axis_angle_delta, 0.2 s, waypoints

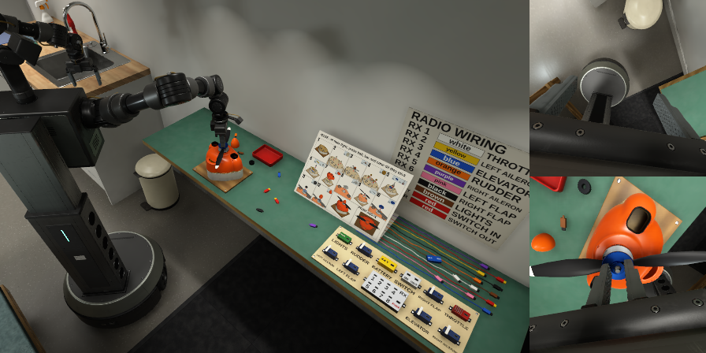R 96 -698 166, 0 0 -100, -100 8 0, 20. L 484 -41 289, 0 0 -100, 0 -100 0, 110. Base. Camera -1130 -758 1113, 72 -8 -69, -10 -99 0

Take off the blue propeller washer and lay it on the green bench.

right position: 0.0 0.0 0.0; rotation: -0.09 -0.16 0.98 0.1; gripper: 1.7
left position: 0.0 0.0 0.0
base: 0.0 0.0 0.0
